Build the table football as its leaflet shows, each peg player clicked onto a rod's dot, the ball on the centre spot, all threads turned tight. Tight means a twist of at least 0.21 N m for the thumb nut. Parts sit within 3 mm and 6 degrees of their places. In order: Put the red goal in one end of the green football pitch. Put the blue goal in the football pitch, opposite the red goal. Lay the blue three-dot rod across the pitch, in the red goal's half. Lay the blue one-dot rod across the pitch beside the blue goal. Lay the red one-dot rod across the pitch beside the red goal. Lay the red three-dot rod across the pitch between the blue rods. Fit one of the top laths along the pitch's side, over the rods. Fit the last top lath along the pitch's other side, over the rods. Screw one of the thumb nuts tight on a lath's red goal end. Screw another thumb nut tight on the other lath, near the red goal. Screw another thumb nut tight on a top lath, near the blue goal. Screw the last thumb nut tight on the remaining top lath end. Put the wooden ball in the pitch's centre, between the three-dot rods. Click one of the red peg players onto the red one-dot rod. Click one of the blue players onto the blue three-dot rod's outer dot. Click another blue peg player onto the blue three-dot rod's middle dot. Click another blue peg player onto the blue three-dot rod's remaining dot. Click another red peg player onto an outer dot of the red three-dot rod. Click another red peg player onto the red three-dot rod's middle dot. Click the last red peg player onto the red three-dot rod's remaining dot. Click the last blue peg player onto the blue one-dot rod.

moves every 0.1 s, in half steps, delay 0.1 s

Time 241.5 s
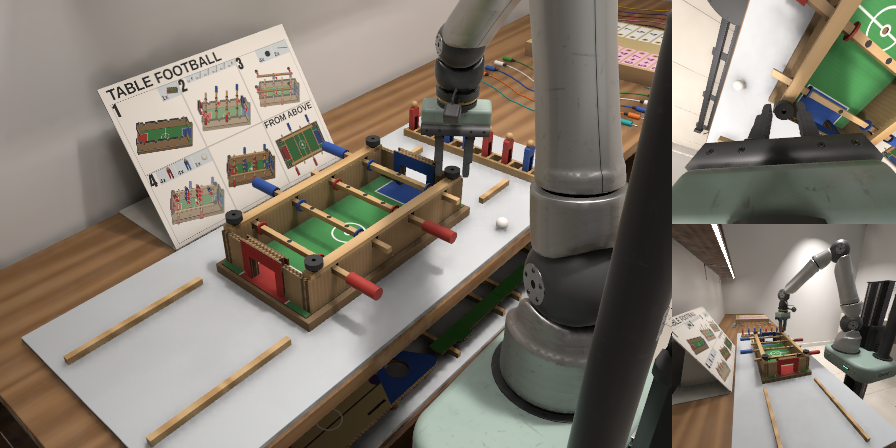C534 R543651506500600500400500506034e556537436

R500500500500388500500
R500500500500388500500e517500504
R502500500502386500500
R502500500502386500500
R500500500500388498500
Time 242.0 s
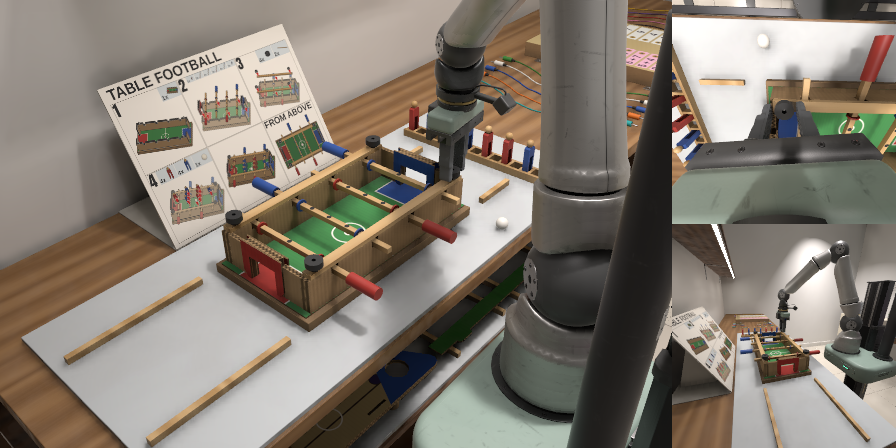C534 R543651506500600500447500415034e560537436

R500500500500388498500
R500500500500386500500
R500500500500392500500
R500500500500426500500
R500500500500462500493
